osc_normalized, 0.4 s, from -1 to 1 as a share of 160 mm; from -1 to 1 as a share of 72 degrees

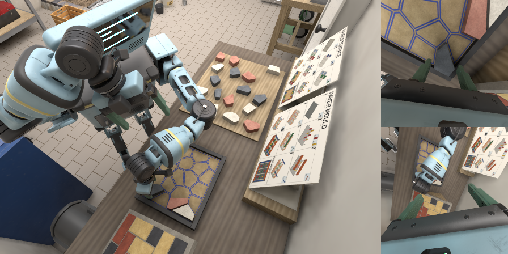R 470 11 495, 19 31 -93, 39 85 36, 110. L 482 -53 78, 0 0 -100, 79 -62 0, 62. Base. Camera 807 -50 927, -48 28 -83, 52 86 -1

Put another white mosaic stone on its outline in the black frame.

[0.003, -0.001, 0.002, 0.000, 0.000, 0.000, -1.00, 0.164, 0.620, 0.033, 0.000, -0.002, -0.142, -0.37, 0.000, 0.000, 0.000]
